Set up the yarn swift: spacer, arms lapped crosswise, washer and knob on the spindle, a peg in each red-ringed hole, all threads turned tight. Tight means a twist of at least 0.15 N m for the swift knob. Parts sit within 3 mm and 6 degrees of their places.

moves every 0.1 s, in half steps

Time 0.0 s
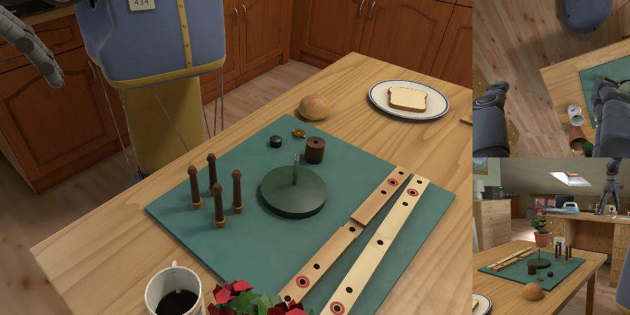C541 R410565371500600500592500538152t500408677i515590678m485590678e319459431

R502498502t500501500i500499500m500499500
R494504501498500496500t500509500i500491500m500491500
R482514500499500492500t500512500i500488500m500488500
R468528498498500480500t500511500i500489500m500489500e416558517
R462538498496502467500t500509499i500490499m500490499e381578539
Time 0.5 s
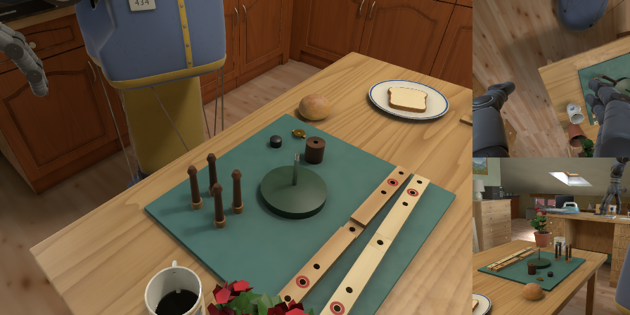C541 R405570370511599499592490538134t500421677i515577679m485577679e309465433

R464538500494504461500t500507500i500489500m500489500e369592552
R475534505495504459500t500506500i500489500m500489500e375604552
R485530504495504459500t500506500i500489500m500489500e386614548
R493526505494504465500t500507500i500489500m500489500e405608540
R497520506495502471500t500507500i500489500m500489500e424602532
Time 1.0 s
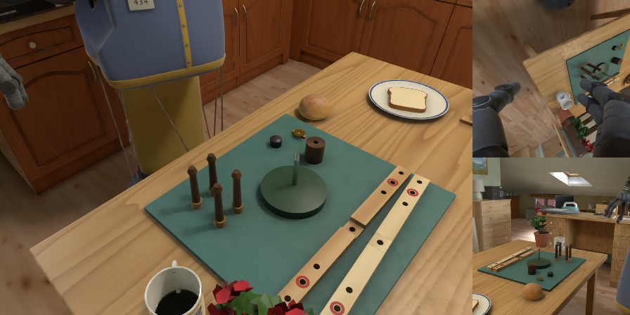C541 R401579370545589494584460536107t500431677i515561678m485561678e278491445

R499518506497502472500t500508500i500489500m500489500e429616526
R499516506499504474500t500508500i500489500m500489500
R501510506498504482500t500509500i500488500m500488500
R505508507500502486500t500509500i500489500m500489500
R507506507499502488500t500509500i500495500m500495500e473580505
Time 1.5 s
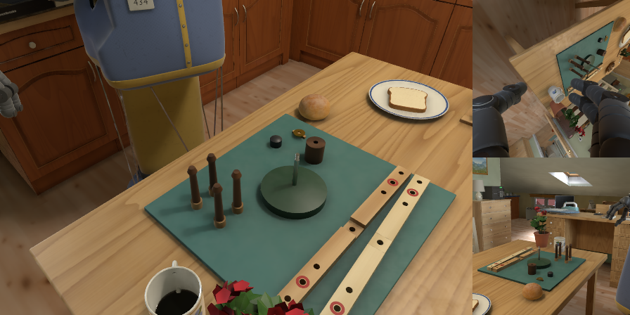C541 R402583371562578492575444535078t500444677i515544678m485544678e264519449

R506506505499502488500t500509500i500496500m500496500e479566510
R508504505499500488500t500511500
R509506507499500488500t500501499i500497499m500497499e484540516
R508506505499502488500t500509499i500491499m500491499e487512527
R509506507500502486500t500504500i500499500m500499500e486504533
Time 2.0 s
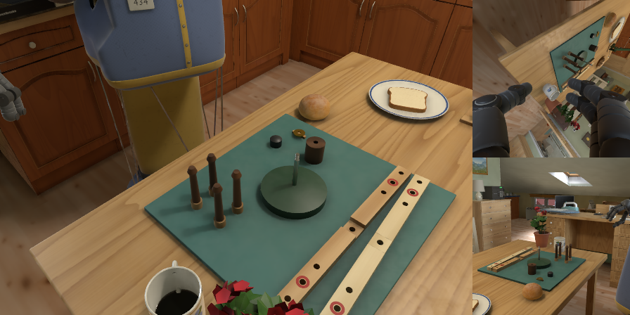C541 R404585372571570491568435534061t500455676i515538678m485538678e260531453

R517510510500504482500t500510499i500495499m500495499e486500537
R525512513501504476500t500501500i500504500m500504500e487490541
R527514513501504474500t500499500e492478539
R538516518503506474500i500504501m500504501e493490525
R559518527505506470500
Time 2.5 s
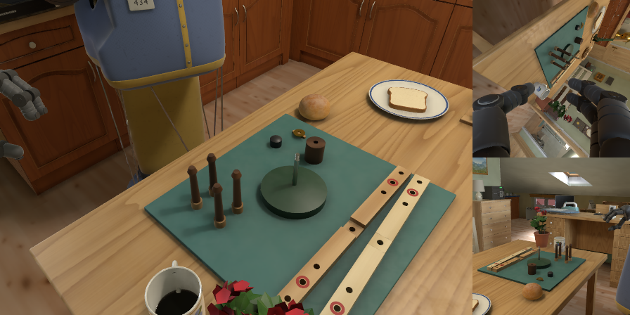C541 R413588376584553489553421530061t500457676i515541678m485541678e257532460

R579518531509508475500
R591516534512508485500
R589512534511508495500
R579506529510506503500
R571502528509504507500
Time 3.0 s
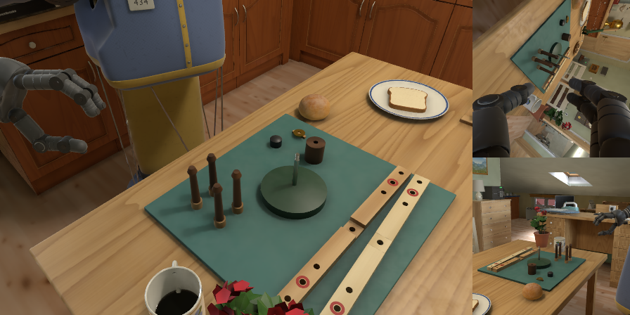C541 R435592384587547489549415518062t500457676i515542678m485542678e261551445

R568500526509504509500
R562500523509506511500
R558500521509504513500
R556498520508504515500
R556498520508504515500
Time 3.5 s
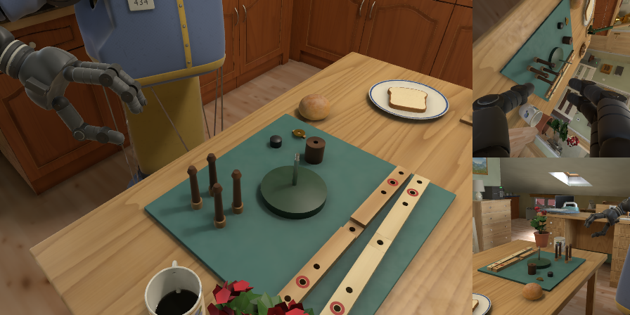C541 R451593390581557489558419509062t500457676i515542678m485542678e278578418

R556498520506504517500
R556498520506504519500
R558498521508504519500
R562498523508504521500
R562498523508506521500
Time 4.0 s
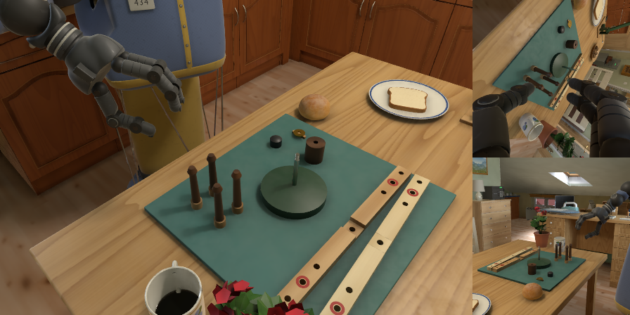C541 R466594395570571491571430502062t500457676i515542678m485542678e310584390

R556500520506506521500e613470424
R548500518506504519500e595456442
R546498517506504517500e578436454
R548498518504504517500e565422461
R550500520504502519500e568410465
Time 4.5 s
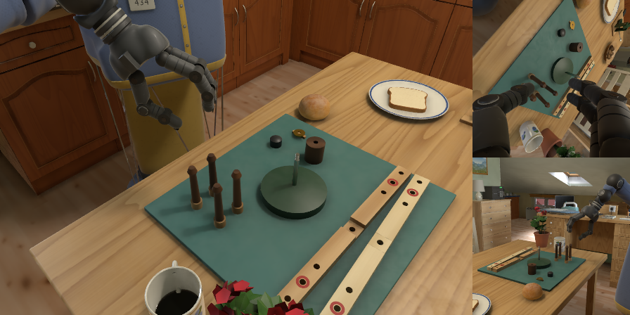C541 R479595399557582492582443495062t500457676i515542678m485542678e337569373

R554500520506504519500e576410468
R556500518506504519500e577410474
R560502521506504521500e591410478
R568502524505506525500e617398483
R579506527505506527500e630392490
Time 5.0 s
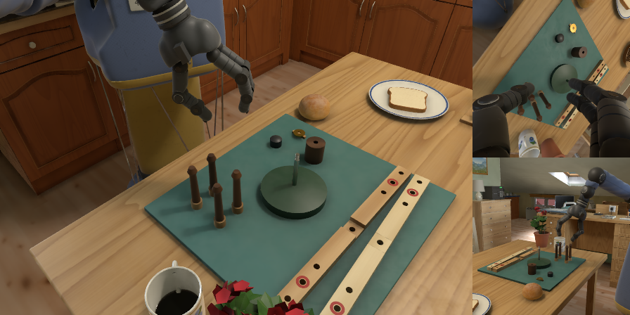C541 R496597404538592495592462488062t500457676i515542678m485542678e365542365

R585510530505504529500e635382503
R587510530505504529500e639372520
R587514528505506527500e635376533
R585518528503506525500e634392543
R588524526504504523500e636420545
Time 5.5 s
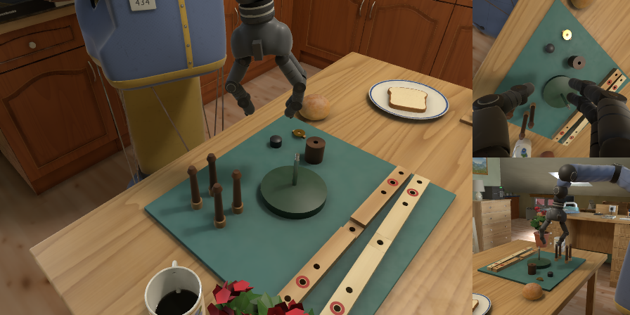C541 R518602411512599498598488482062t500457676i515542678m485542678e405508372

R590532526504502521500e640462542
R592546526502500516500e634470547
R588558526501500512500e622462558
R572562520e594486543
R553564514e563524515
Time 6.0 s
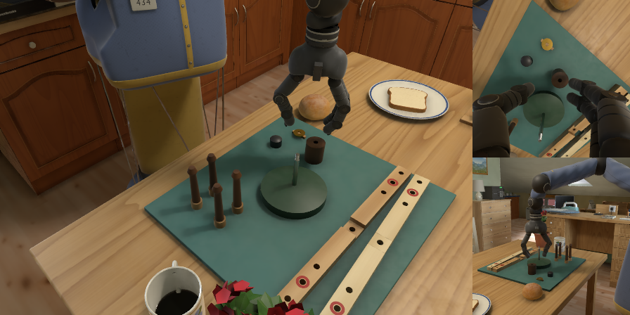C541 R540617416499600500598501481062t500457676i515542678m485542678e440498386

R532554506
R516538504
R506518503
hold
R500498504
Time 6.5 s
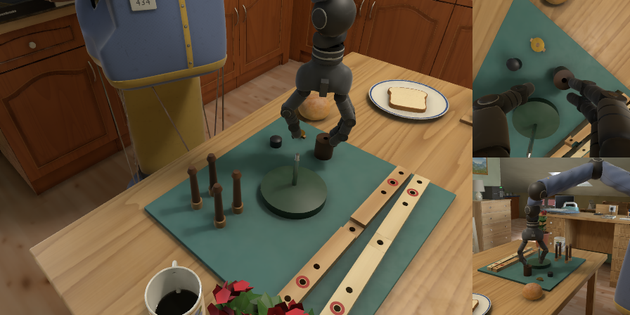C541 R544625416500600500598500481062t500457676i515542678m485542678e445503386

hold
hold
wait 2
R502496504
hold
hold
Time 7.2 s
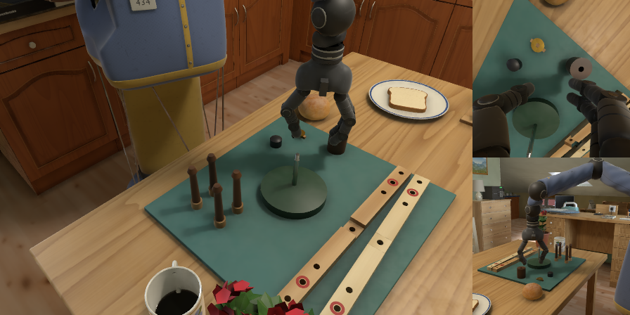C541 R544624417500600500598500481062t500457676i515542678m485542678e445503386

hold
R513496508
R526490515500504500500
R544484523500512502500
R553482528500518500500
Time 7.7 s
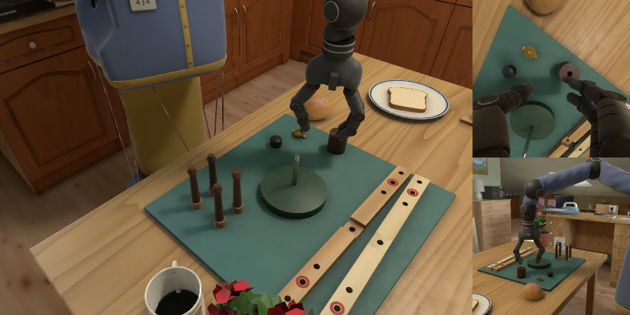C541 R551622420500600500597500475062t500457676i515542678m485542678e450504388

R553488528500518500500e546506523
R542500523500516500500e540508521
R526510515
R511516507
R504510504
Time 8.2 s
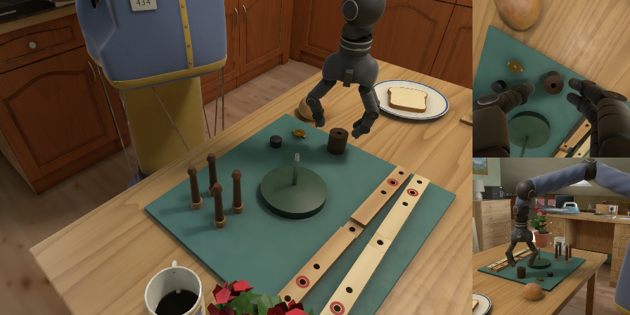C541 R559624424500600500594500466062t500457676i515542678m485542678e459506393

hold
hold
R502512500
R504528500
R504536500
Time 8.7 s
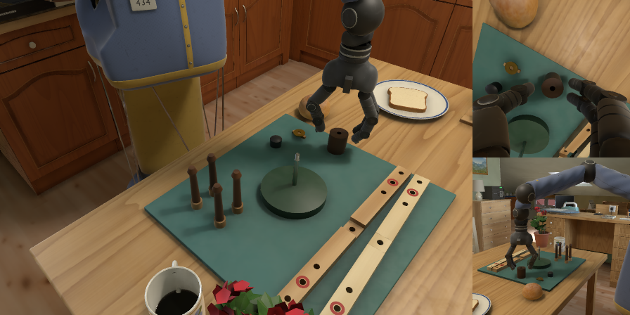C541 R559628424500600500594500467062t500457676i515542678m485542678e460508392

R502532502
R500524502
R500514502
R500506502
hold
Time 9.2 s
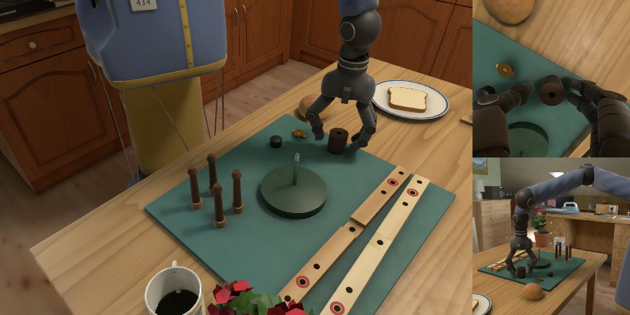C541 R559634424500600500594500467062t500457676i515542678m485542678e461513391

hold
Rt500504500i500496500m500496500
Rt500505500i500495500m500495500
Ri500495500m500495500
Rt500505500i500495500m500495500
Rt500505500i500495500m500495500
Rt500505500i500494500m500494500
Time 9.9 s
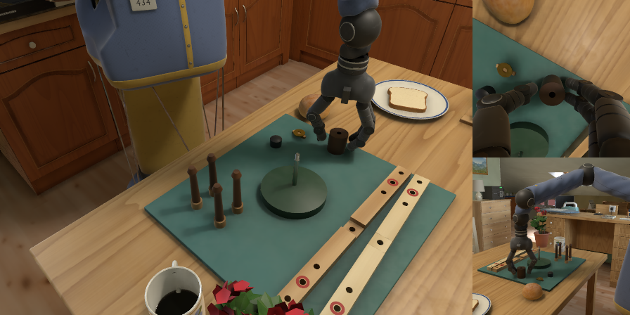C541 R559634424500600500594500467049t500464677i515535678m485535678e461513391

Rt500505500i500494500m500494500
Rt500505500i500494500m500494500
Rt500505500i500494500m500494500
Rt500505500i500494500m500494500
Rt500504499i500497499m500497499
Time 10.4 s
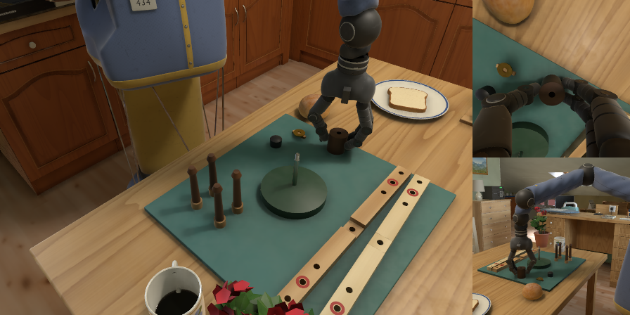C541 R559634424500600500594500467037t500469677i515528679m485528679e461513391

Rt500511496i500492497m500492497
Rt500518493i500487495m500487495
Rt500519493i500485495m500485495
R500494502t500519493i500484495
R498478500t500519494
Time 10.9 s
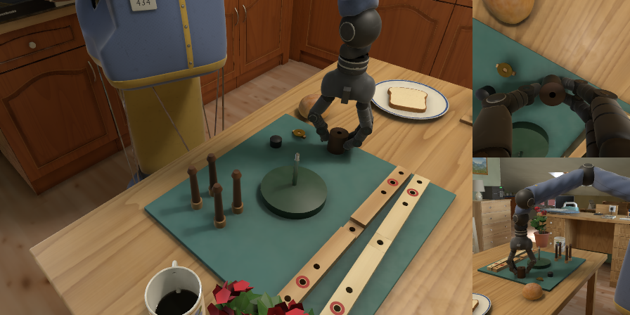C541 R559633424500600500594500467034t500471676i515527678m485527678e461513391

R493458493498502500500e488472503
R478436477498504500500e466458496
R462420460500506500500e445454488
R450422444500510500500e431438490
R443426433498514500500e426426498
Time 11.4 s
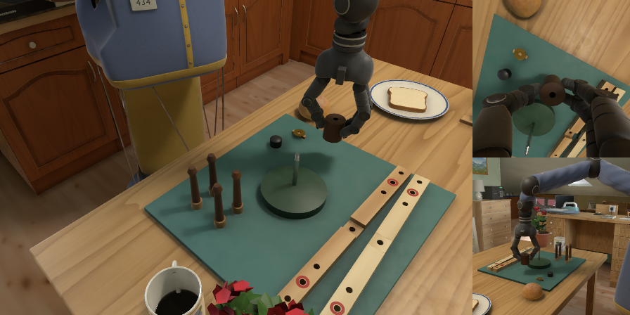C541 R552617415501600499592499462033t500471676i515527678m485527678e450500390

R441432433498516500500e422442493
R439438431500516500500e421464485
R438446427500516500500e420476481
R438456427498514500500e425482484
R445474435498510500500e439490485
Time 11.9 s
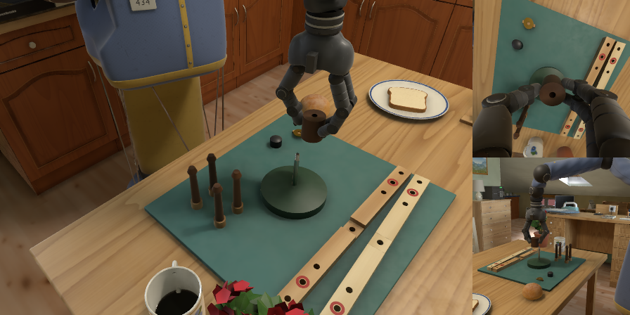C541 R535601395502600498586497449033t500471676i515527678m485527678e427489386

R457490449498506500500e455500487
R475510471e479510488
R489522489
R498516498
hold
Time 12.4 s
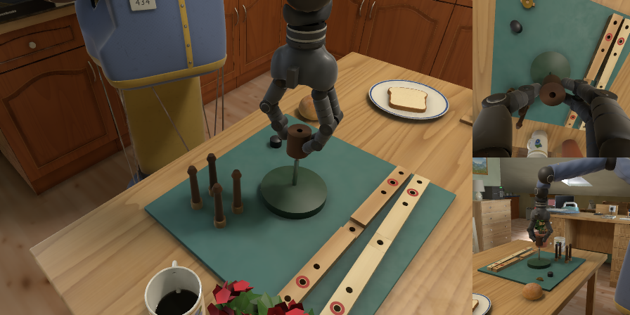C541 R528604386502600498584497446033t500471676i515527678m485527678e420490383

hold
hold
hold
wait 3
R502496504
hold
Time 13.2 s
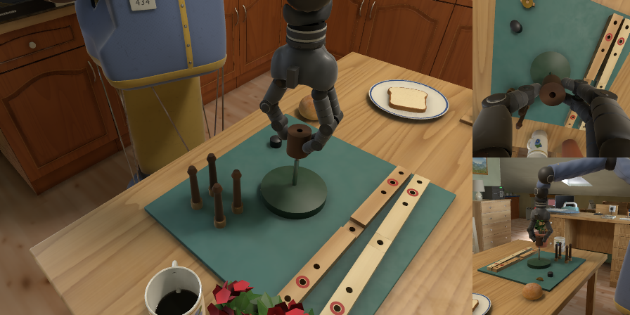C541 R528604387502600498584497446033t500471676i515527678m485527678e420490384

hold
hold
R502500502502500502500
R502502502504500502500
R502504502
R502506502
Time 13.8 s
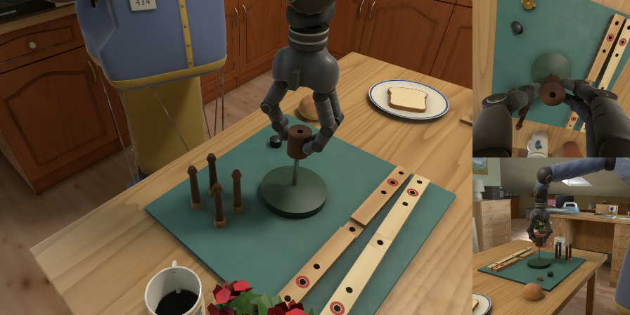C541 R528604387501600500584499446033t500471676i515527678m485527678e421491383

R502508502
R502510502
R500512504
R500518504
R502526502
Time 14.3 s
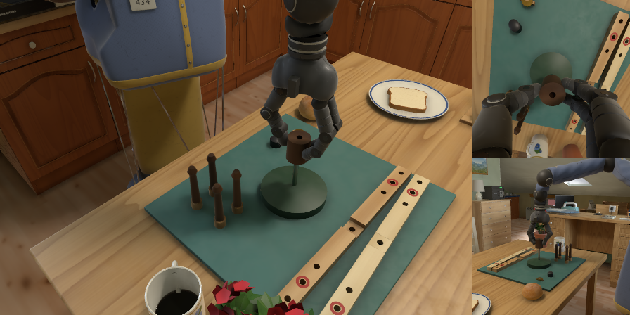C541 R528608387501600499584499446033t500471676i515527678m485527678e422493382

R502534502
R502538502e511522493
R500542502
R500540502
R502538502
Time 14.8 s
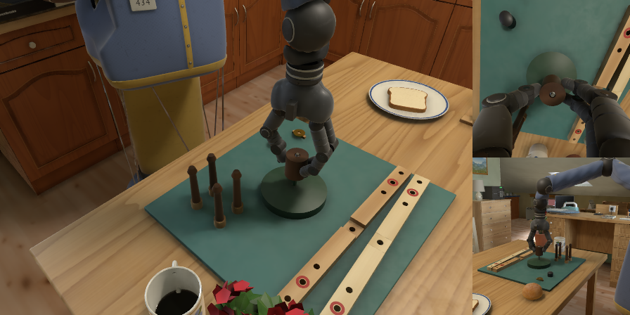C541 R528619387501600500584499446033t500471676i515527678m485527678e424499380

R502530502
R500524502
R500516502
R502510502
R502504502
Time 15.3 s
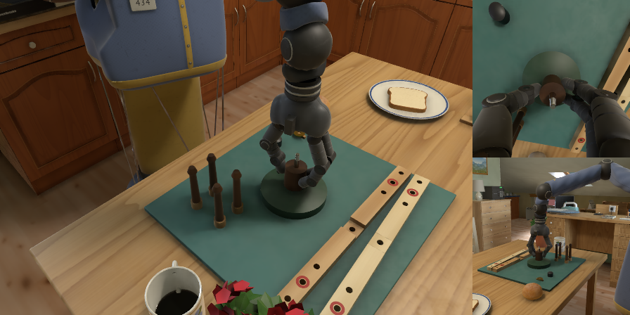C541 R528626387501600500584499446033t500471676i515527678m485527678e425504378

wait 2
Rt500509497i500492498m500492498
Rt500499500i500499500m500499500
Rt500498500i500501500m500501500
Rt500498500i500503500m500503500
Rt500497500i500504500m500504500
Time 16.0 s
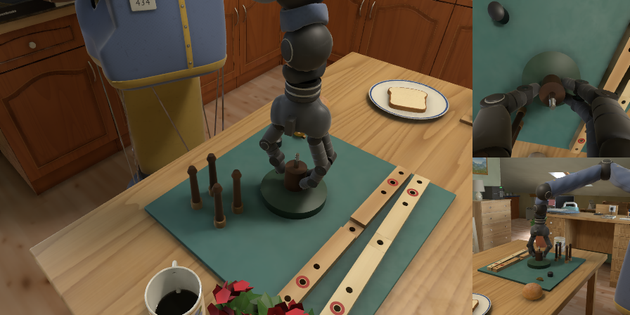C541 R528626387501600499584499446039t500468676i515529678m485529678e425504378

Rt500493500i500509500m500509500
Rt500493500
hold
Ri500502500
hold
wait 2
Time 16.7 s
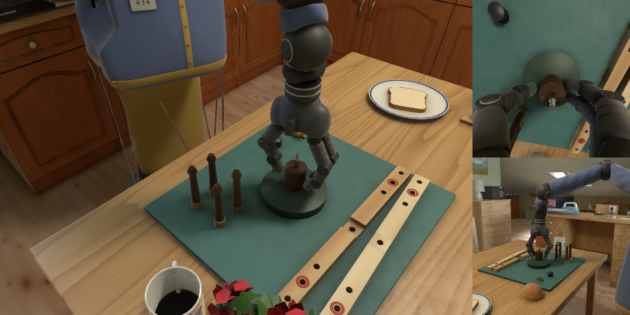C541 R528626387501600499584499446054t500461676i515537678m485537678e425504378

R500478502t500504501i500495500m500495500e501486506
R502454502e499472512
R504428496t500504500i500495500m500495500e494462515
R506420485500502502500t500501500i500499500m500499500e496462518
R514434461500506502500t500507498i500495499m500495499e506474515
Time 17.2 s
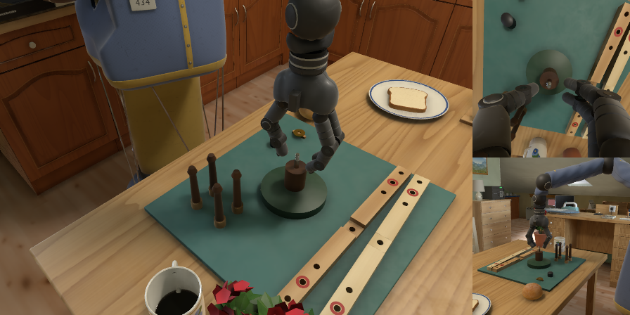C541 R529611384501600499584499445045t500465677i515533678m485533678e423495382

R523462440502510500500t500503500i500498500m500498500e519494508
R531496421502516500500t500506499i500495499m500495499
R534524409500520502500t500499500i500500501m500501500
R532546409498520502500t500499500i500501500m500501500
R532558415498516500500t500498501e549552493
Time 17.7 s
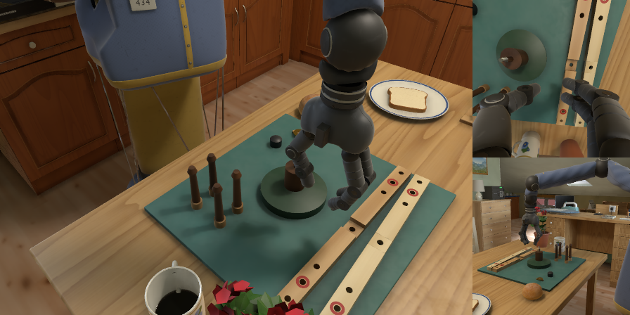C541 R538615360500600501574501433039t500469676i515530678m485530678e432501382

R524566430498510500500
R520564446496506500500
R512554467
R506540487
R502520498
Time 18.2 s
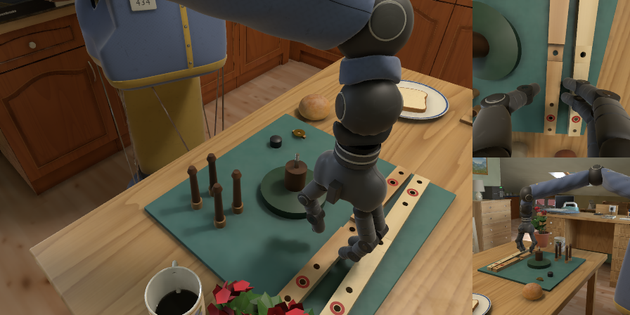C541 R541630349500600500571500430040t500468677i515531678m485531678e440512380

hold
hold
hold
R502518502
R504534502
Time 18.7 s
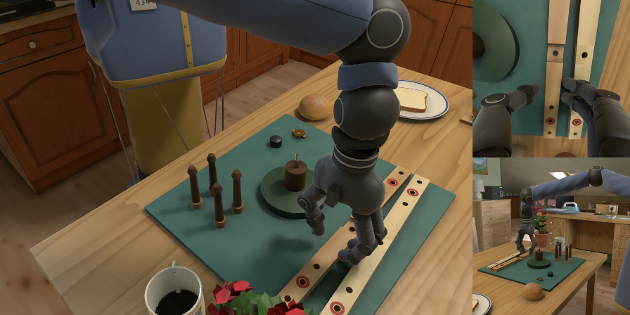C541 R542633350500600500571500430040t500468677i515531678m485531678e440514380

R504534502e512524497
R502522502e510516499
hold
R500504502
hold
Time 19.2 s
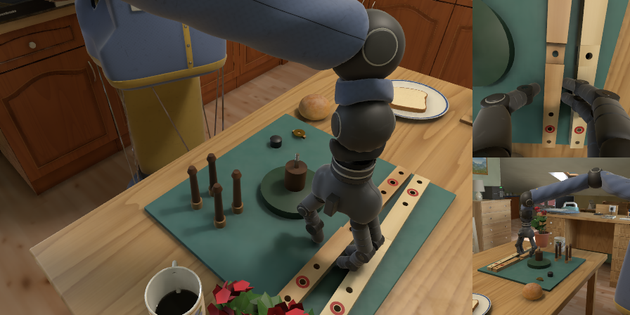C541 R542637350501600499571499430039t500468677i515529677m485530678e441516379

Ri500503502
Rt500505500m500497501
Ri500503501m500496501
R500504502t500505500
Rt500505500i500503500m500499500
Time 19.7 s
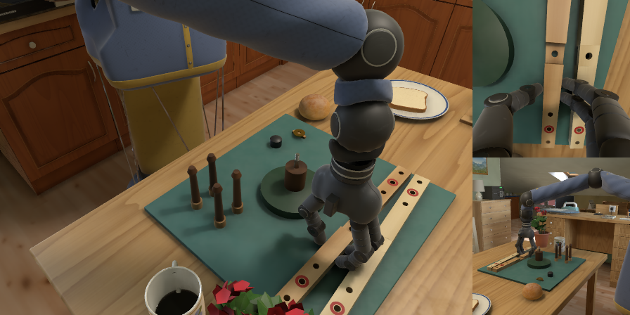C541 R542637349501600499571499430032t500473677i515528677m485527679e440516379

Rt500505500
Rt500505500i500503501
Rt500505498i500498500m500495498
Rt500514494i500490498m500486496
Rt500523490i500482495m500479493
Rt500525488i500481494m500478492
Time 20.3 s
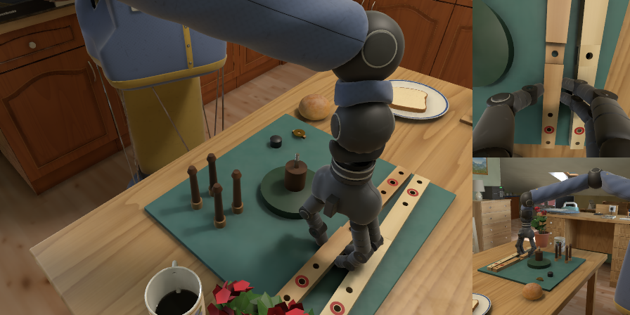C541 R542637349501600499571499430026t500477676i515526677m485525678e441517379

R500498502t500526489m500478493
R500482502
R497462506t500525489
R488438517i500481494
R477420530e471452505
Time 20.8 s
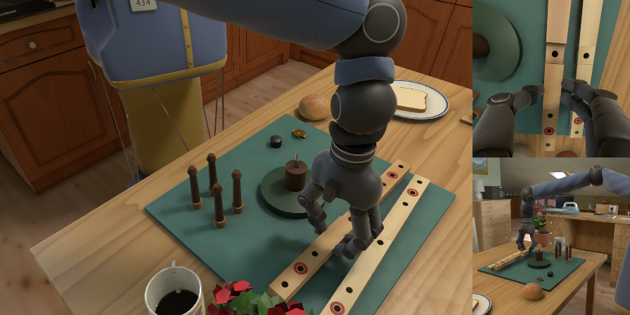C541 R540628351500600499571499430026t500478676i515526677m485525678e439512379

R463414542e457444505
R454418549e445448502
R450426555502500498500e438456499
R447432556504500498500e434460499
R445442558504500498500e434470497
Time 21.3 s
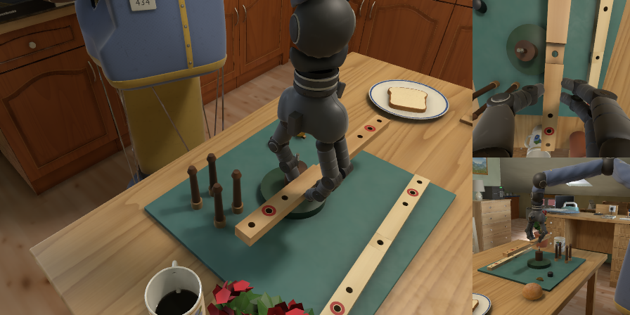C541 R526608365502600500571499430026t500477676i515526677m485525678e422497380

R447454556504500498500e436478497
R454476549e448490494
R465494538e463502492
R483512522e481512490
R495522511e495520489
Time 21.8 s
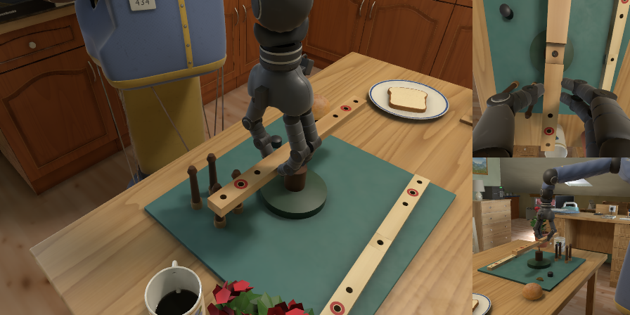C541 R517606375502600501571499430026t500477676i515526677m485525678e409494379

R499514506502500500500e499514494
hold
hold
hold
R500494502
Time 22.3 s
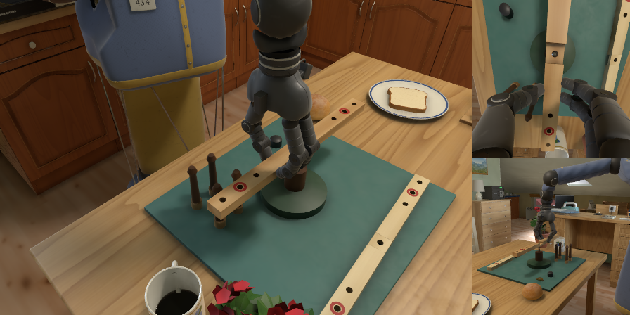C541 R517607375502600501571499430026t500477676i515526677m485525678e409495379

R502492502502498498500
R504494504501496494500
R504498504499496492500
R502498504
hold
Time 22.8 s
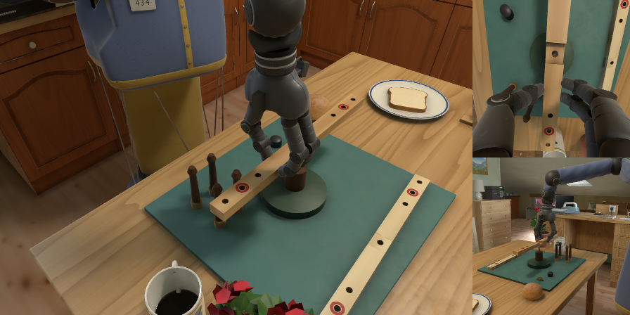C541 R517607376506600501573497432026t500477676i515526677m485525678e406496378

hold
hold
R500502502
R498508500
R500510502i500480492m500479493
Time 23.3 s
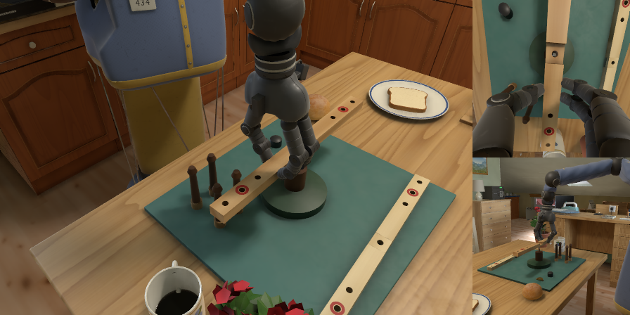C541 R517609375506600501573496432026t500477676i515526677m485525678e406496377

R500510502
R502512502
R502514502
R500518504
R500518504
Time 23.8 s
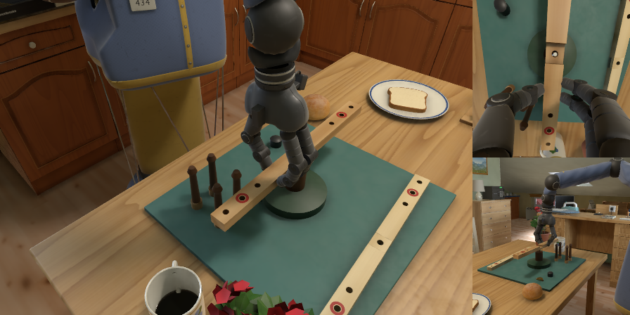C541 R517613375506600501573497432026t500477676i515526677m485525678e407499376

R500516502
R502516504e506510497
R502516504
R504512504
hold
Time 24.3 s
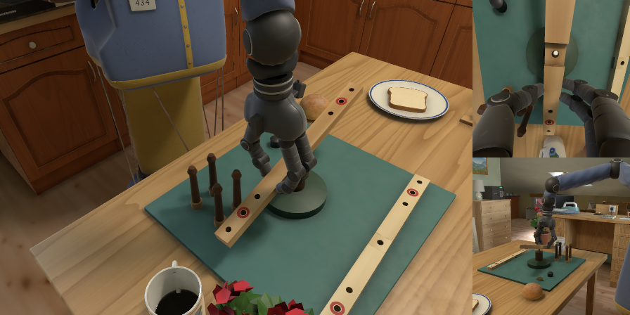C541 R517617375507600502573496432026t500477676i515525676m485526678e406501375

R502502504
hold
hold
R505486509484500516500e562484517
R509470513470502533500
R514472516470502533500
